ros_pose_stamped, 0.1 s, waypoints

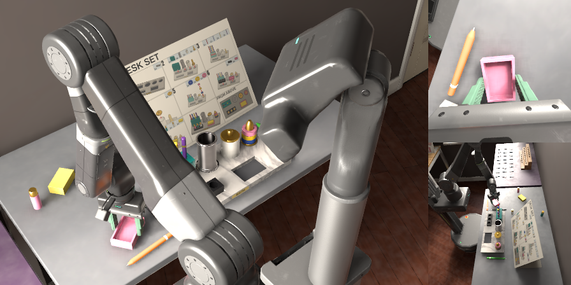R 434 7 827, 0 0 -100, 80 59 0, 58. Base. Camera -417 381 1926, 59 -45 -67, -62 -78 -2
pose: {position: {x: 0.4339, y: 0.0073, z: 0.8273}, orientation: {x: -0.451, y: -0.893, z: -0.001, w: 0.000}}
gripper: {position: 0.0578}
base: {forward: 0.0000, left: 0.0000, turn_left: 0.000}

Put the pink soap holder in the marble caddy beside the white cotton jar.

pose: {position: {x: 0.4337, y: 0.0071, z: 0.8282}, orientation: {x: -0.458, y: -0.889, z: -0.002, w: -0.001}}
gripper: {position: 0.0475}
base: {forward: 0.0002, left: 0.0002, turn_left: 0.001}
